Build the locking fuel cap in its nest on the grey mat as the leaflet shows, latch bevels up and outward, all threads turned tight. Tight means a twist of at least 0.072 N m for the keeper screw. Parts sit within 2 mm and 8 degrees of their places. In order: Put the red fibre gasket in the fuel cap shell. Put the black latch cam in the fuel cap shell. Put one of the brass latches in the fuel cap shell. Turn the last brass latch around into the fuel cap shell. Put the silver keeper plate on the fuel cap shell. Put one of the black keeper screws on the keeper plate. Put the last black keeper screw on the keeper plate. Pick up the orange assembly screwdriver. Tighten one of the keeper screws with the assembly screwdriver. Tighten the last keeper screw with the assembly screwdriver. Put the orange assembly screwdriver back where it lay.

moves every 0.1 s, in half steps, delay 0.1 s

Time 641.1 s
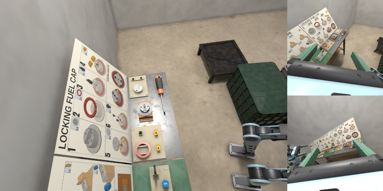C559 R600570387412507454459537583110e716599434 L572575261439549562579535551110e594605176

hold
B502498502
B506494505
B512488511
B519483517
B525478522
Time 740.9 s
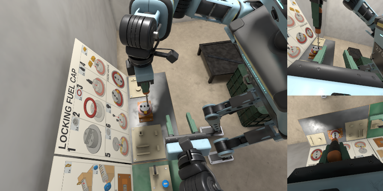C559 R498612329500600500527500404029e528577398 L523618305489526596599500511054e586635210

R500512500502478501500
hold
hold
hold
R498508503501546498500
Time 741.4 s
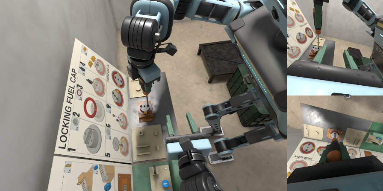C559 R498613329500600500553500415029e528578398 L523618305489526596599500511054e586635210

R498508503501592498500
R499506504500610500500e503490507
R499506504500612500500
R499506504500612500500
R501506503500610500500
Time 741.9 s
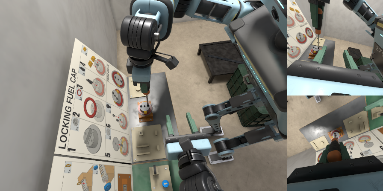C559 R498613330500600500482500402029e528576399 L523618305489526596599500511054e586635210

R502506504500612500500e504486508
R502506504500612500500
R502506501500612500500
R502506501500604500500
R502506501500566500500
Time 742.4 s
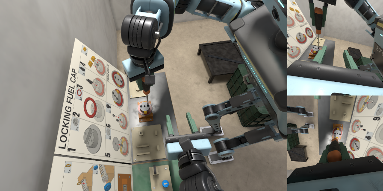C559 R499613331500600500404500474029e530573400 L523618305489526596599500511054e586635210

hold
hold
hold
R500506500500542500500e504490501
R501506498500582500500
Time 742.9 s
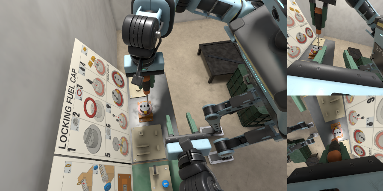C559 R499613331500600500400500496029e530571401 L523618305489526596599500511054e586635210

R501506498500596500500
R501506498500592500500
R498500499500500500500
R497500501
hold
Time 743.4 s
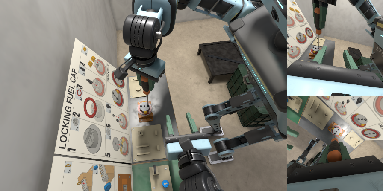C559 R500613331500600500411500545029e531570401 L523618305489526596599500511054e586635210

hold
hold
hold
R501502498500534500500
R501502498500566500500
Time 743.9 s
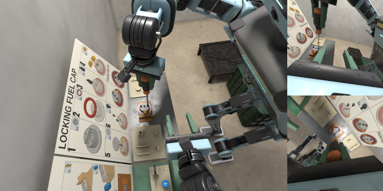C559 R499613331501600500407500538029e531570401 L523618305489526596599500511054e586635210

R501502498500568500500
R501502498500554500500
R500502500500534500500
hold
hold
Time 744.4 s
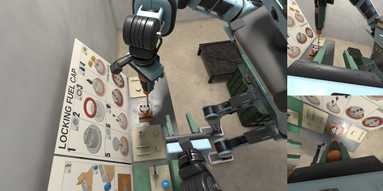C559 R500613330501600500436500577029e531569401 L523618305489526596599500511054e586635210

hold
R500496500500488500500e503494499
R497488501500472500500
R490480500500454500500
R481480499500440500500
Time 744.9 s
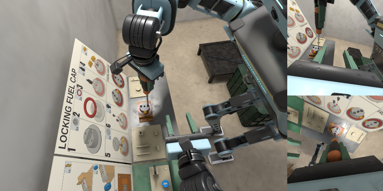C559 R499612331501600500426501568029e532568400 L523618305489526596599500511054e586635210

R474486499502428501500
R471492497501422503500
R475498498499430502500
R481502499500448500500
R488504499500472500500
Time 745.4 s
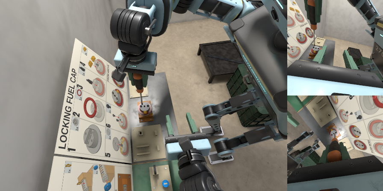C559 R493609330500600500401500515029e531571396 L523618305489526596599500511054e586635210

R497502498500490500500
R500500500
hold
R500500500500492500500
R500500500500456500500
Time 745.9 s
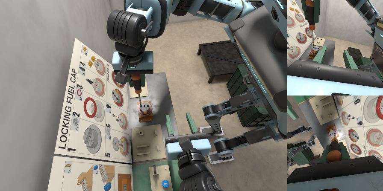C559 R492610330500600500400500502029e530572395 L523618305489526596599500511054e586635210

R498502499500414500500
R496502499500396500500
R496502499500392500500e498506496
R497502498500392500500
R498502496500390500500
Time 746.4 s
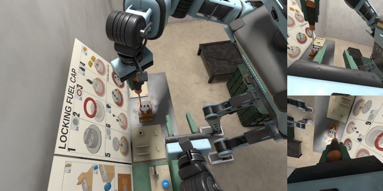C559 R491610330500600500424500435029e530574395 L523618305489526596599500511054e586635210

R499504497500392500500
R501502496502390501500
R501502496502392501500
R501502496500400500500
R499510497500438500500
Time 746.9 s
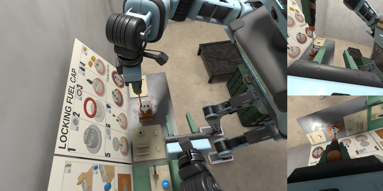C559 R491611329500600500516500401029e529577393 L523618305489526596599500511054e586635210

R500514500500484500500
R499510502500542500500
R499508504498586499500
R499506504498606499500e501488506
R501506503498612499500
